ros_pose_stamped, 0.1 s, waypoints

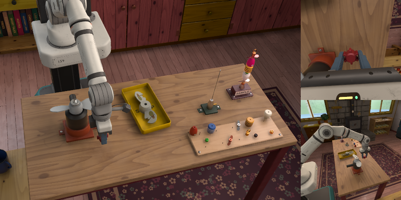R 726 -7 89, 1 0 -100, 100 -8 1, 38. Camera 1519 -212 1176, -61 30 -73, 36 93 7
pose: {position: {x: 0.7255, y: -0.0073, z: 0.0889}, orientation: {x: 0.734, y: 0.680, z: 0.004, w: 0.005}}
gripper: {position: 0.0380}

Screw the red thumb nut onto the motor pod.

pose: {position: {x: 0.6788, y: -0.0321, z: 0.1694}, orientation: {x: 0.729, y: 0.685, z: 0.002, w: 0.001}}
gripper: {position: 0.0289}
